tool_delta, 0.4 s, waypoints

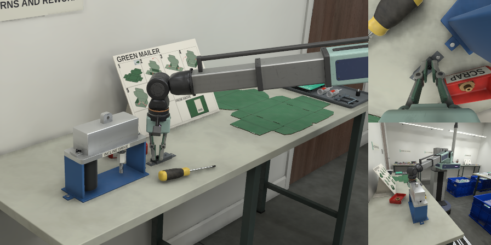R -47 774 1628, 0 100 0, -100 0 -3, 9. Camera 1581, 2 38 93, 100 -5 0

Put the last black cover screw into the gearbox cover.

R509510447500500455491
